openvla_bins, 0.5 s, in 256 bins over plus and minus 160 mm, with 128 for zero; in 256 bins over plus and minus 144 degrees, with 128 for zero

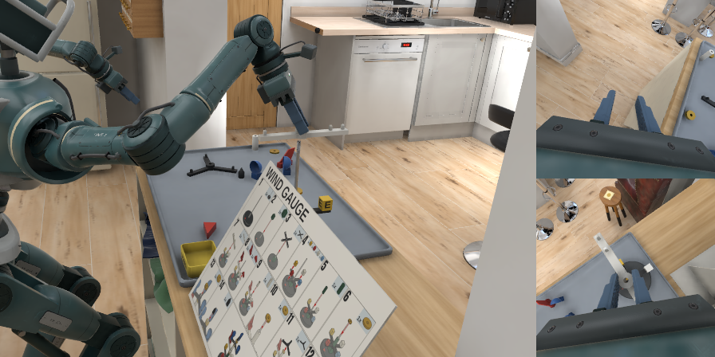R 70 -109 1087, 47 82 33, -7 41 -91, 23. L -436 -257 1688, 50 52 70, 62 35 -70, 36. Base. Camera 1450, 4 -91 -41

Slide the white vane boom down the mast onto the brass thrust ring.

124 149 139 128 128 128 1 128 128 128 128 128 128 83 128 128 128
